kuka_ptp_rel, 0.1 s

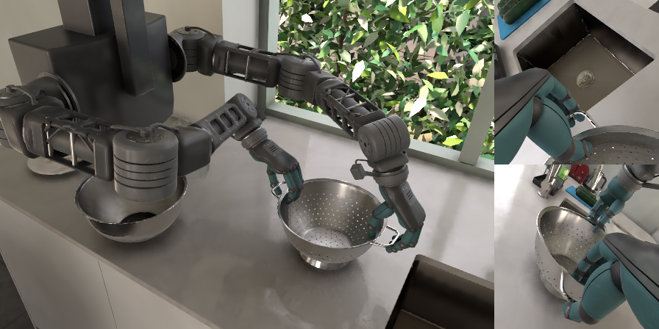R joints 92 4 -101 109 -136 97 -68, 444 104 112, 18 -2 -98, 98 -9 19, 28, tips 15 25 124, 21 68 126, 4 68 125, -13 70 122. L joints 84 14 -82 56 69 -74 38, 694 67 116, -25 1 -97, -96 9 25, 28, tips 15 -20 125, 21 -63 126, 4 -63 125, -12 -61 122. Torso joints 374. Base. Camera 799 -610 712, -46 70 -55, 84 55 0

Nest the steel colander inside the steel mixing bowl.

R: GRIP(8.2)
R: SET_thumb({thumb_x 0.7, thumb_y 4.2, thumb_z -2.7})
R: SET_index({index_x 0.0, index_y -3.6, index_z -1.8})
R: SET_middle({middle_x 0.5, middle_y -2.2, middle_z -1.1})
R: SET_ring({ring_x 0.4, ring_y -1.7, ring_z -0.8})
L: GRIP(6.9)
L: SET_thumb({thumb_x 2.0, thumb_y -11.9, thumb_z -6.4})
L: SET_index({index_x -0.5, index_y 7.0, index_z -3.3})
L: SET_middle({middle_x 0.0, middle_y 3.7, middle_z -1.5})
L: SET_ring({ring_x 0.4, ring_y 2.1, ring_z -1.2})
